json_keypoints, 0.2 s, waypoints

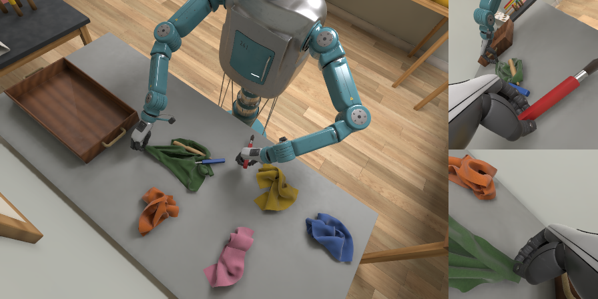R 684 -146 829, 14 0 -99, 99 0 14, 0, tips 16 43 122, 21 56 124, 5 57 124. L 468 252 863, 0 0 -100, -35 94 -1, 12, tips 15 -31 124, 21 -59 125, 5 -58 125. Base. Camera 949 357 1792, -44 -20 -87, -60 79 12
{"right": {"points": [668.0, -146.0, 948.2, 674.4, -145.7, 828.0, 694.2, -145.6, 830.7], "thumb": [16.2, 42.5, 122.4], "index": [21.0, 56.1, 124.3], "middle": [4.6, 56.9, 123.6]}, "left": {"points": [467.7, 252.5, 982.8, 462.5, 267.2, 862.7, 474.0, 236.9, 862.9], "thumb": [14.8, -31.0, 124.0], "index": [21.3, -58.6, 124.9], "middle": [4.5, -58.2, 125.5]}, "base": [0.0, 0.0, 0.000]}

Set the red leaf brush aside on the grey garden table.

{"right": {"points": [668.1, -146.1, 948.1, 674.3, -145.7, 827.9, 694.5, -145.6, 830.6], "thumb": [16.6, 47.5, 120.4], "index": [20.6, 51.1, 122.4], "middle": [4.6, 56.0, 123.2]}, "left": {"points": [466.4, 259.5, 975.9, 464.6, 268.6, 855.9, 469.3, 249.2, 856.0], "thumb": [17.7, -51.1, 117.0], "index": [20.0, -46.3, 120.2], "middle": [4.6, -51.2, 122.5]}, "base": [0.0, -0.1, 0.000]}
